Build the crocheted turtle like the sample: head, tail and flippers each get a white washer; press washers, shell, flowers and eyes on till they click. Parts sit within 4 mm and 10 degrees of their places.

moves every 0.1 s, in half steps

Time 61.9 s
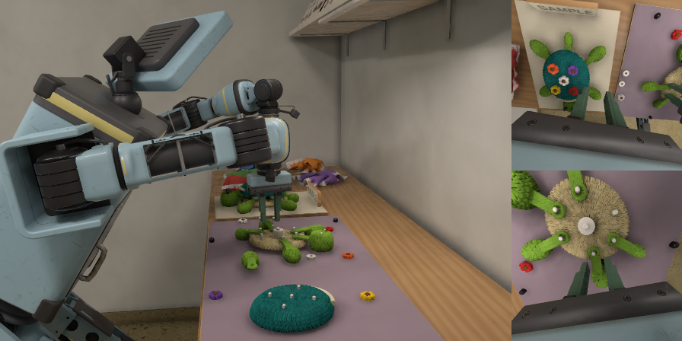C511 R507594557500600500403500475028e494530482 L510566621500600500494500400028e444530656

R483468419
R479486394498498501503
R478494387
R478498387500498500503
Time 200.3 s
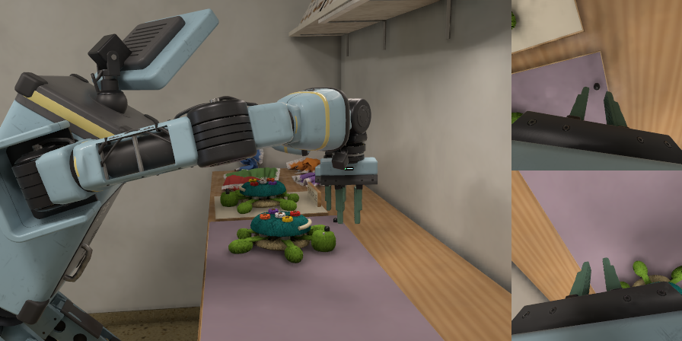C511 R546575480501600500401501515023e486521433 L557599586500600500592500461029e480541597

R507510400499500503500
R505514430
R503516462
R502510486
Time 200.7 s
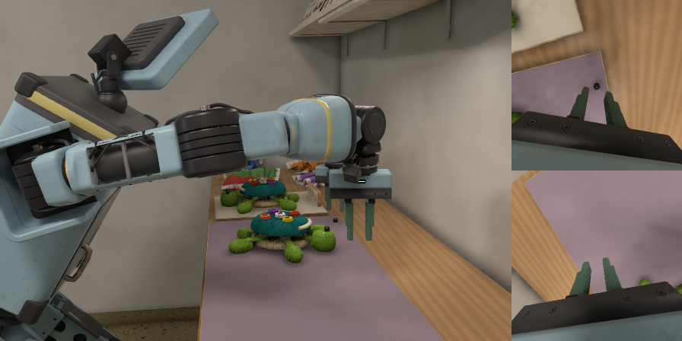C511 R547578465500600500401500515023e483524424 L557599586500600500592500461029e480541597

hold
R500500500
hold
L500502500
L500508500
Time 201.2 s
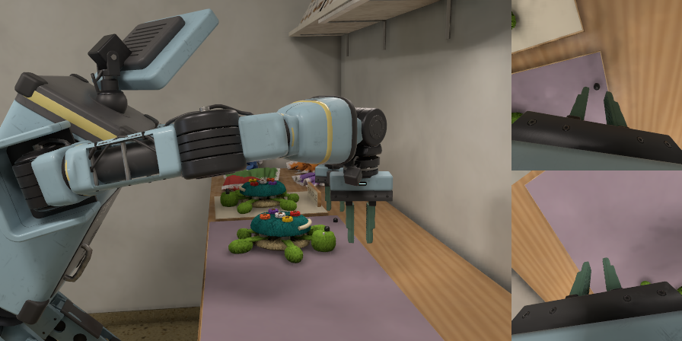C511 R547578464500600500401500515023e483524423 L556599586500600500592500461029e480541597

L500518500
L502528499
L502534499
L500530500
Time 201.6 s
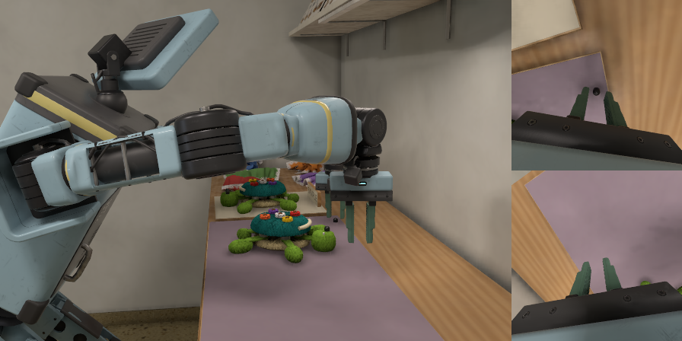C511 R547578464500600500401500515023e483524423 L557605586500600500592500461029e480544596

L500518500500500500471
L500506500
hold
hold
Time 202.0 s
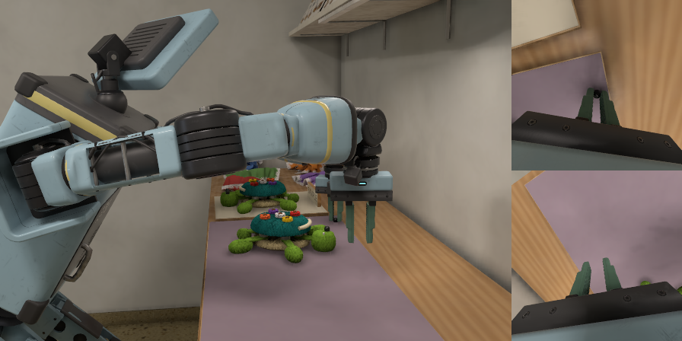C511 R547578464500600500401500515023e483524423 L557606586500600500592500461013e480546595

hold
L500488500
L500470500
L500440500
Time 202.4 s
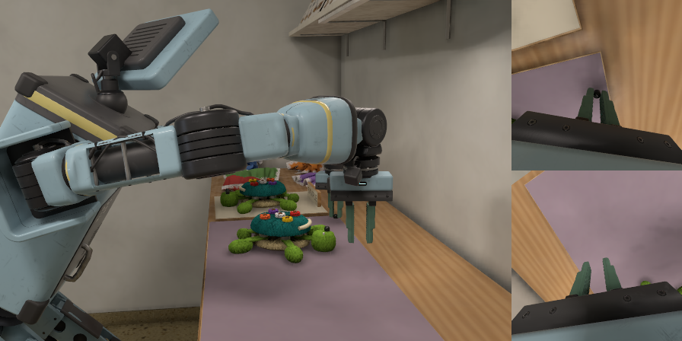C511 R547578464500600500401500515023e483524423 L557602586500600500592500461013e480544596

L498420492
L489416461
L479428428
L471454405e497470499
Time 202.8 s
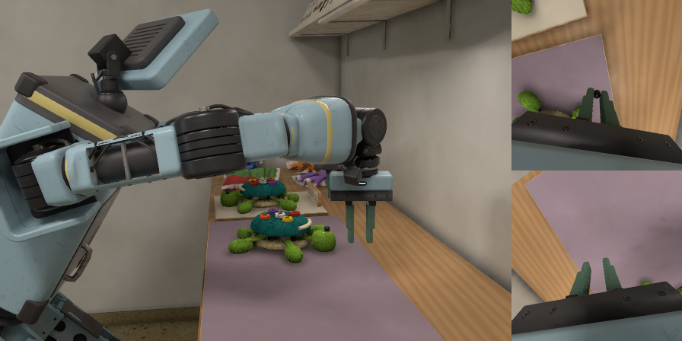C511 R547578464500600500401500515023e483524423 L554585575501600500592500461013e480536598

L468478388e501480484
L465494383e507492470
L466498380e506496459
L466502380
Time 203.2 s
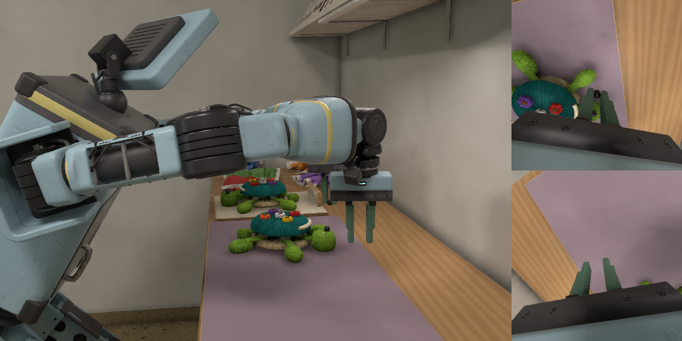C511 R547578464500600500401500515023e483524423 L546584550500600500592500461013e480533592

L466502385501502502500
L469508395
L474510410
L482514439
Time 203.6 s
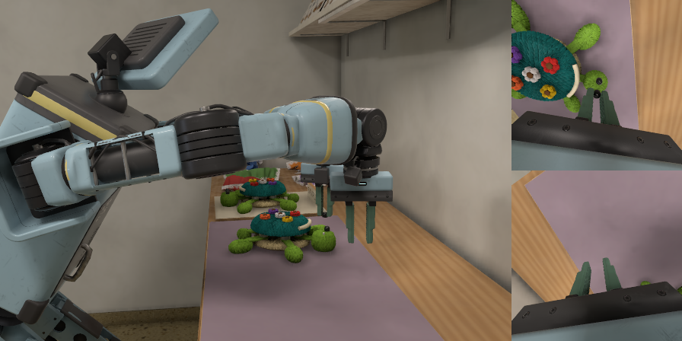C511 R547578464500600500401500515023e483524423 L540586528500600501592501460013e481534579

L492514466497500499500
L497510486
hold
hold
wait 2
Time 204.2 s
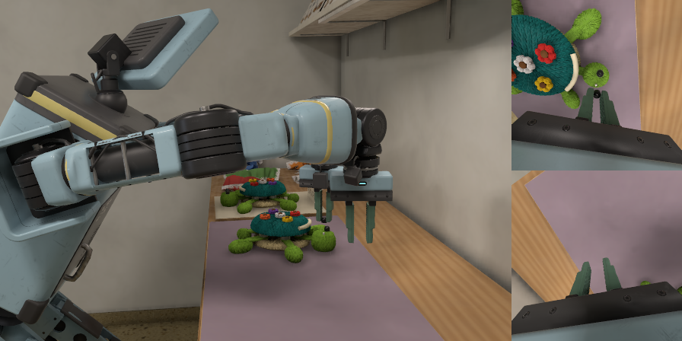C511 R547578464500600500401500515023e483524423 L539587526500600500592500460013e481536577

hold
L499500503
hold
hold
hold
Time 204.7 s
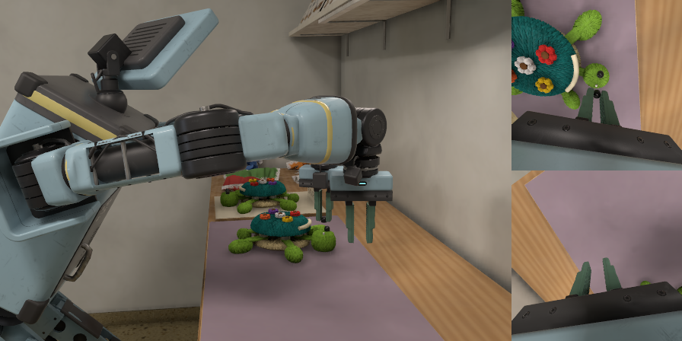C511 R547578464500600500401500515023e483524423 L539587526500600500592500460013e481536577

L500512500
L499522503e502506504
L499530503e502508504
L501530502
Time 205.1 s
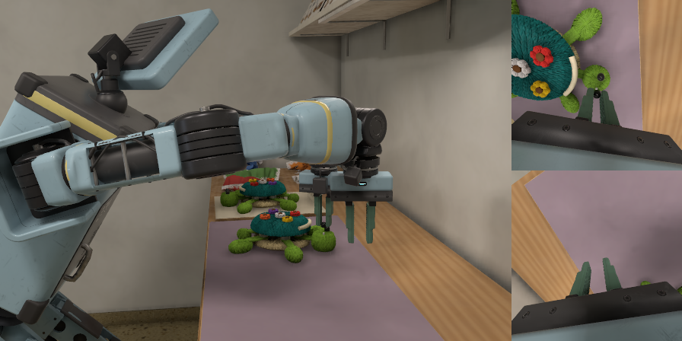C511 R547578464500600500401500515023e483524423 L539591526500600500592500460013e481537578

L500528500
L500522500
L500516500
L501516502
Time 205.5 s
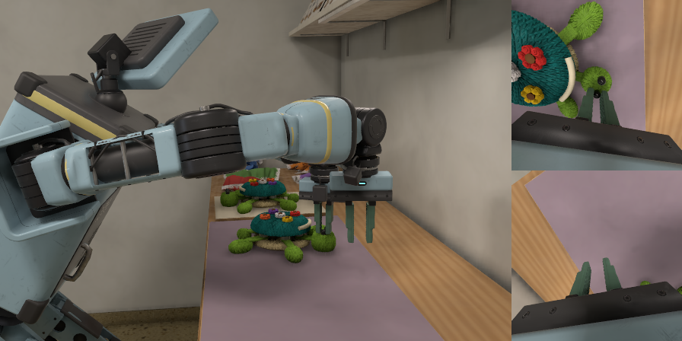C511 R547578464500600500401500515023e483524423 L539595526500600499592500460013e481539578

hold
L501516502
hold
hold
L501504502
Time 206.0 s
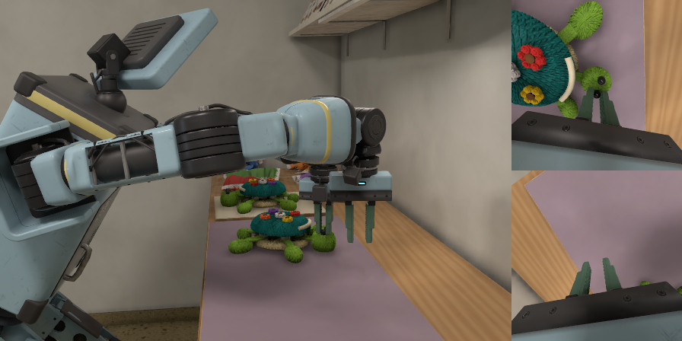C511 R547578464500600500401500515023e483524423 L539595526500600499592499460013e481539578

L501496502
L500494500500500500500
hold
hold
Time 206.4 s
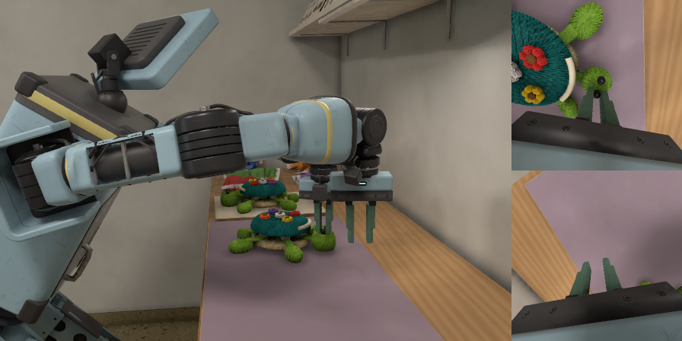C511 R547578464500600500401500515023e483524423 L539595526500600499592499460013e481539578

hold
L500500500
L500502500
L500504500
L500504500500500500510
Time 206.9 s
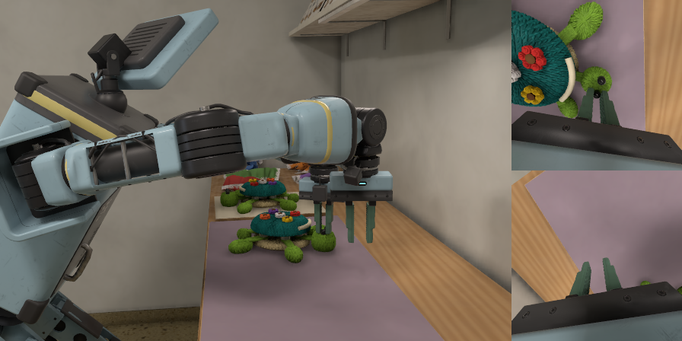C511 R547578464500600500401500515023e483524423 L539595526500600499592499460013e481539578

hold
hold
hold
L500498500
L500488500
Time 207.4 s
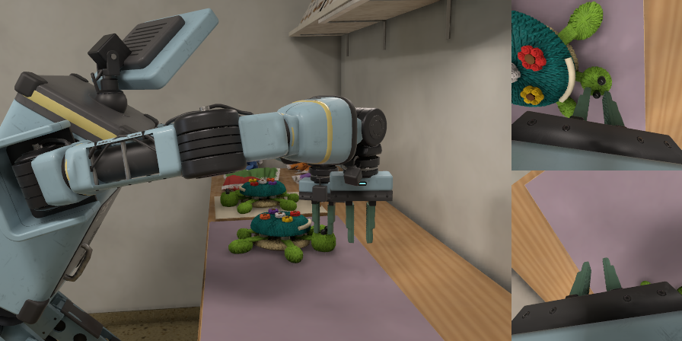C511 R547578464500600500401500515023e483524423 L539595526500600499592499460023e481539578

L500472500
L500444500
L498420501500500500503
L487402505e494442510
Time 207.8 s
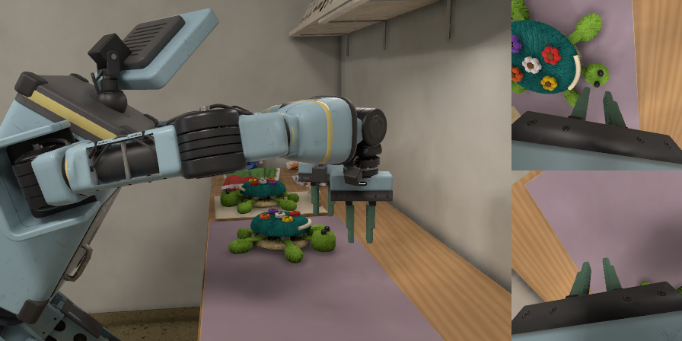C511 R547578464500600500401500515023e483524423 L539581527500600499592499460026e481534578

L470400511500500500511
L447422523
L428452530
L414474537501500502511
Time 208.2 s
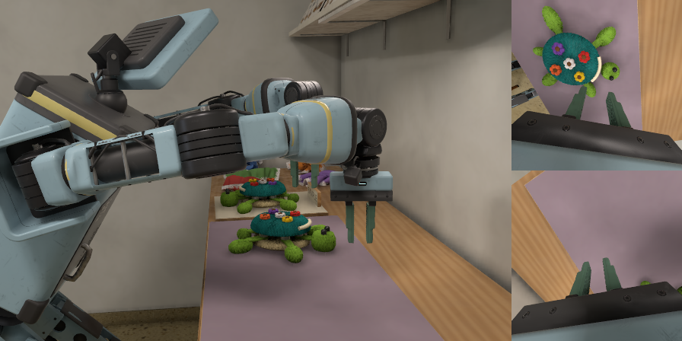C511 R547578464500600500401500515023e483524423 L526566532501600499592498460043e479524590

L400488542e480488593
L390496545501500502511e474488594
L387500547
L394504543501500502508
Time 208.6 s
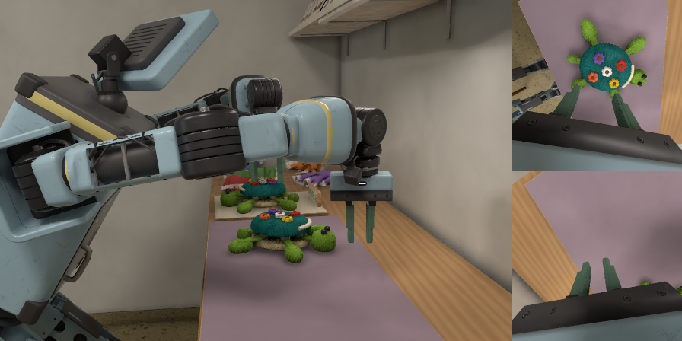C511 R547578464500600500401500515023e483524423 L503565541502600500592498460066e474522610

L406510537
L429514527502500504503
L454514519
L476512510
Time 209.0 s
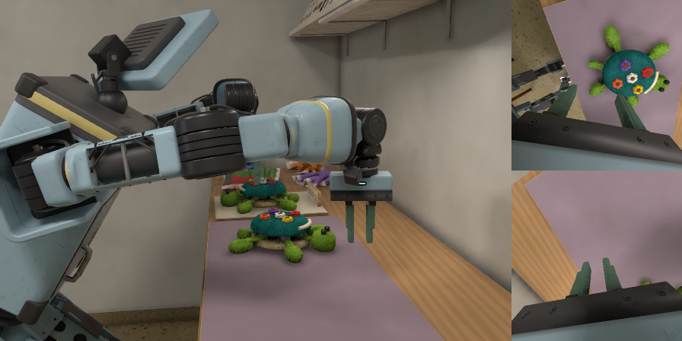C511 R547578464500600500401500515023e483524423 L489568547501600500592500460070e470524620

hold
L497502499
hold
hold
L509502509500494500500
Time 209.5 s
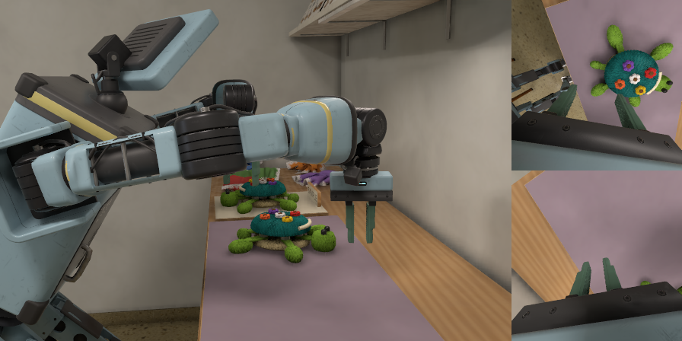C511 R547578464500600500401500515023e483524423 L489568547500600500592500460070e470524621

L518502522500484500500
L533500544500466500500e481494530
L550502562500452500500
L561514576500442500500
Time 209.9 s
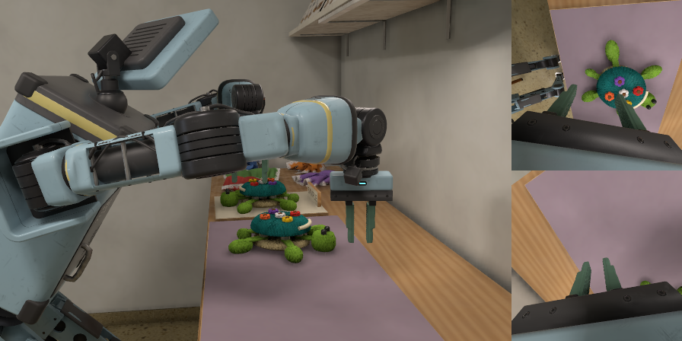C511 R547578464500600500401500515023e483524423 L496568555500600500598500482070e466524626

L563536580500438500500
L551568564500450500500
L533594542500468500500
L517600520502484499500e496544513
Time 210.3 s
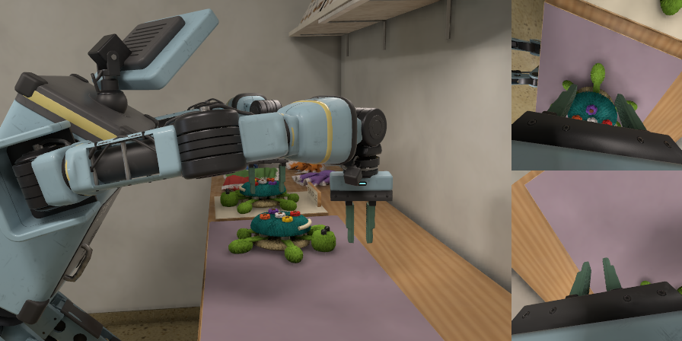C511 R547578464500600500401500515023e483524423 L507582569499600500598501519070e463532633

L506590508501492497500e500536504
L501564502e499522503
L500538500e502518499
L502516499e500506500
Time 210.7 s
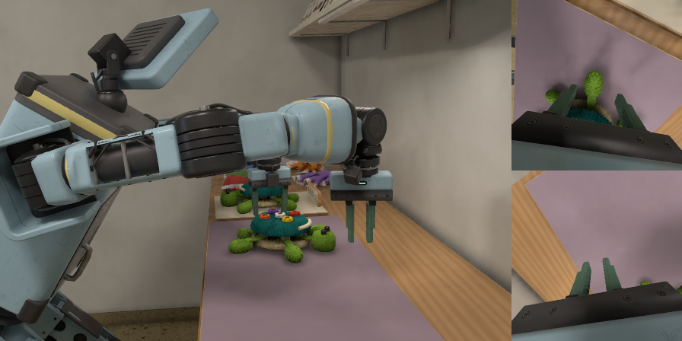C511 R547578464500600500401500515023e483524423 L507596570500600500598500522070e463538633

Le500504500
hold
hold
L497510499
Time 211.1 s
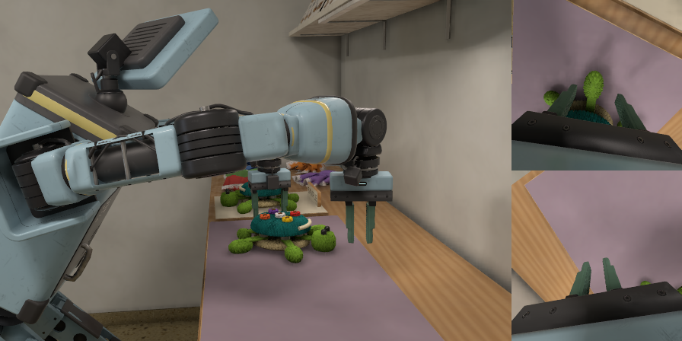C511 R547578464500600500401500515023e483524423 L507597570500600500598500522070e463538633

L496520500
L497532499
L500538500
L500532500
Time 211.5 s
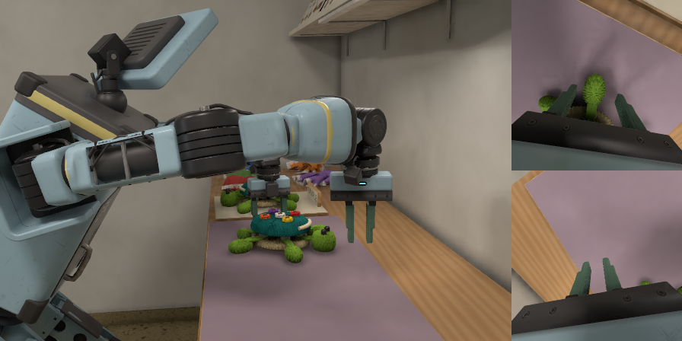C511 R547578464500600500401500515023e483524423 L507603570500600500598500522070e463541633

L500520500
L500508500
hold
hold
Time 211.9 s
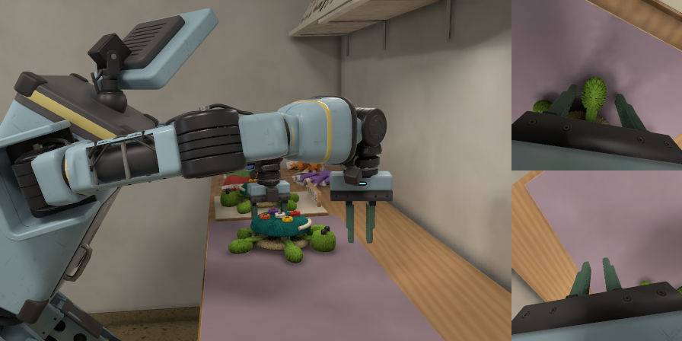C511 R547578464500600500401500515023e483524423 L507606570500600500598500522070e463543633

L500500500500500500468
hold
hold
hold
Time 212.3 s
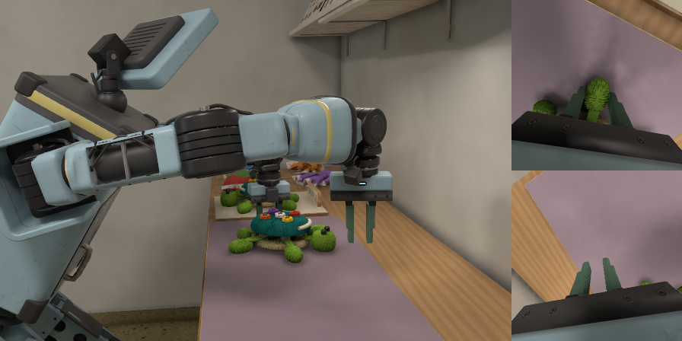C511 R547578464500600500401500515023e483524423 L507606570500600500598500522041e463543633

hold
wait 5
L500500500500500500515
hold
hold
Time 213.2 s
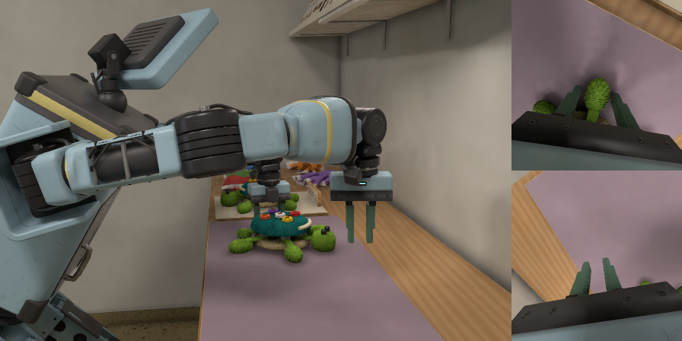C511 R547578464500600500401500515023e483524423 L507606570500600500598500522056e463543633

hold
L500492500
L500480500
L500454500
L499424498e500462500
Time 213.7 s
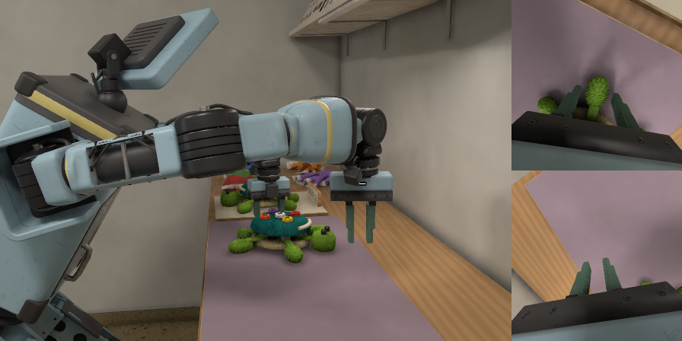C511 R547578464500600500401500515023e483524423 L507601570500600500598500522056e463541634

L495416496500518500500e501458497
L487430488501546502500e502466495
L483452484501566502500e502474495
L482474482500574500500
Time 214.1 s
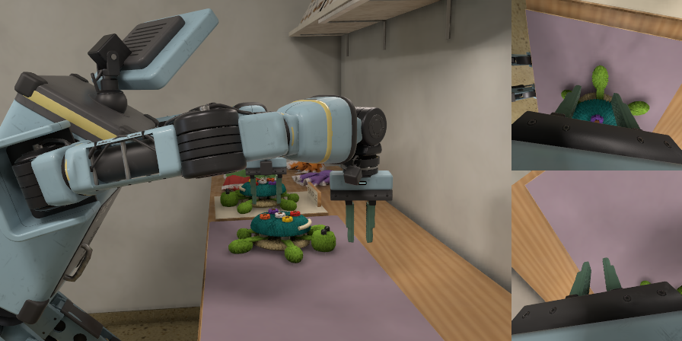C511 R547578464500600500401500515023e483524423 L505586568500600500600500493056e463533633

L479488481498576501500
L479494481498578501500
L480496483500578500500e505500493
L482498482500576500500e505498493
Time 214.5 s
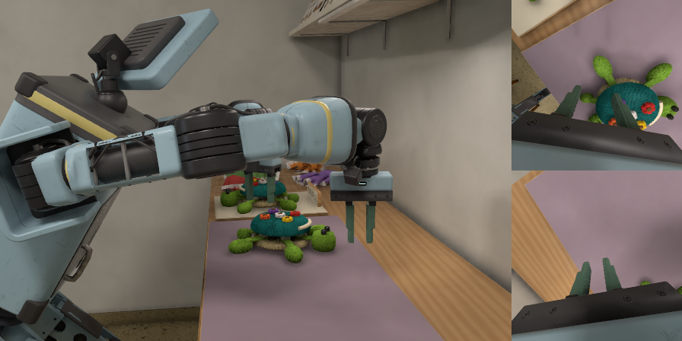C511 R547578464500600500401500515023e483524423 L500584564500600500579500439056e464533632

L481500480500576500500e505498493
L481502480500576500500
L479504481500578500497
L480506483500578500500
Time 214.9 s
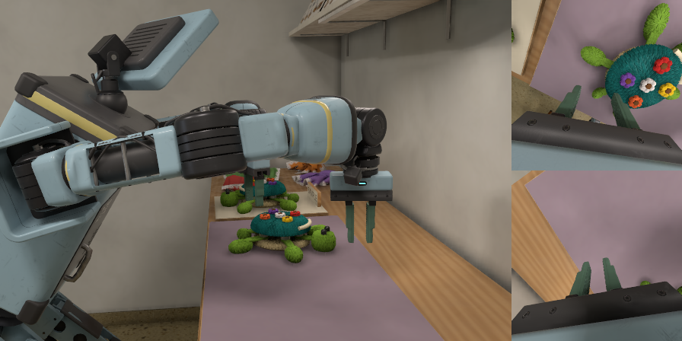C511 R547578464500600500401500515023e483524423 L496584560500600501533501405053e465534630

L480512483500576500500e505504493
L481518480498576501500
L481528480498574501500
L483542484500566500500
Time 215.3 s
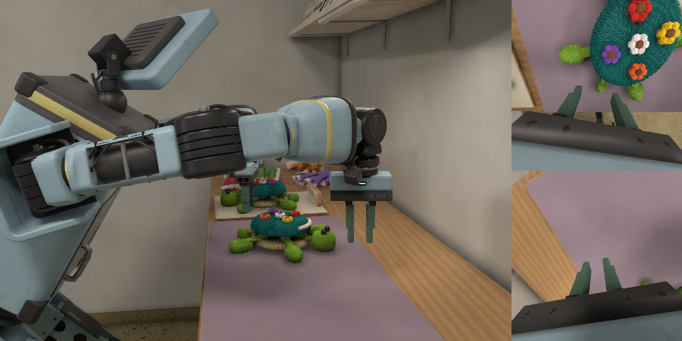C511 R547578464500600500401500515023e483524423 L492588556500600500476500403053e467536629

L488548490500548500500
L495542494500526500500
L497528499
L500512500500502500500
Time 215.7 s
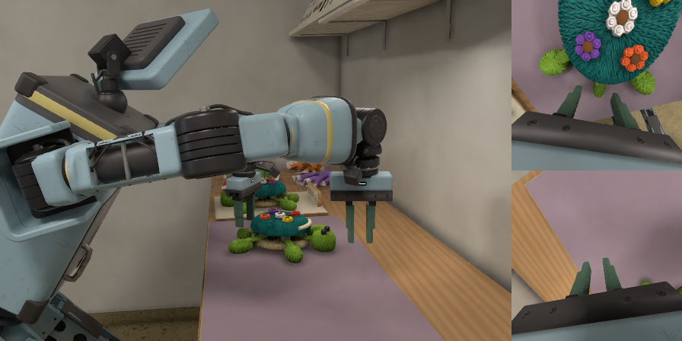C511 R547578464500600500401500515023e483524423 L490597554500600501454500411053e467541628

L500502500
hold
hold
L498508501e499496503
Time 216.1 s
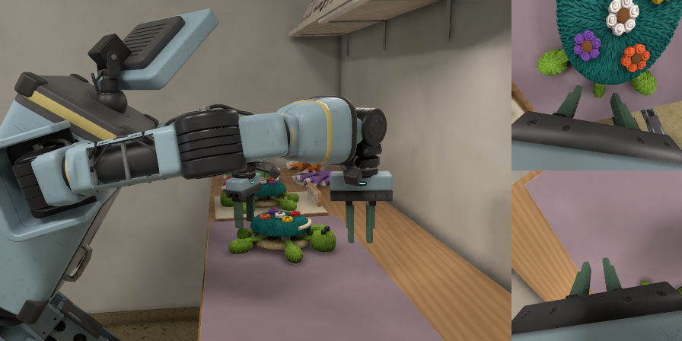C511 R547578464500600500401500515023e483524423 L490597554500600500454500411053e467542628

L494518501
L496532500
L498540501
L500534500
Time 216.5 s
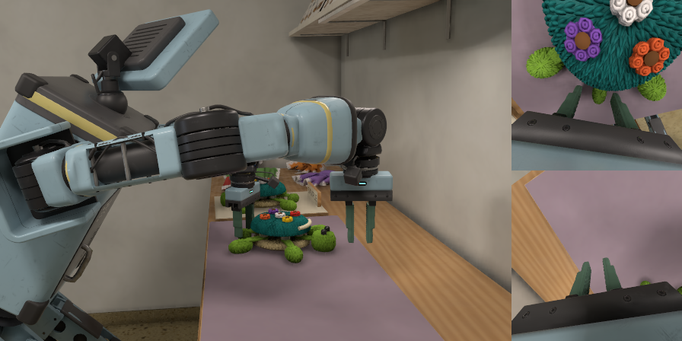C511 R547578464500600500401500515023e483524423 L489604555500600501454500411053e467544628

L500520500
L500508500
hold
hold
L500500500500500500470
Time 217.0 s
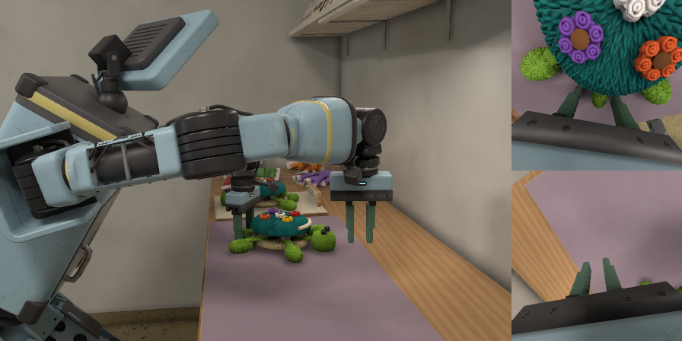C511 R547578464500600500401500515023e483524423 L489606555500600500454500411053e467546628

hold
hold
hold
hold
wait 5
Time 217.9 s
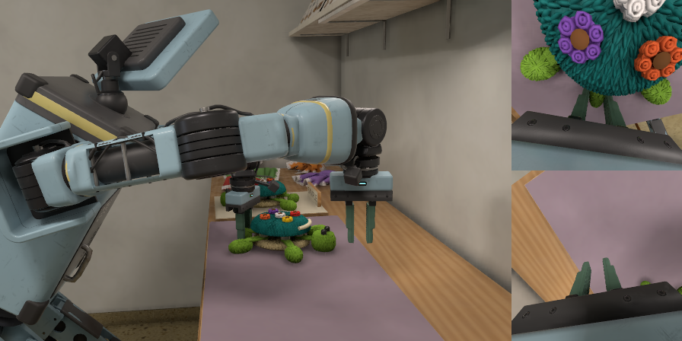C511 R547578464500600500401500515023e483524423 L489606555500600500454500411026e467546628

L500500500499500498515
hold
hold
hold
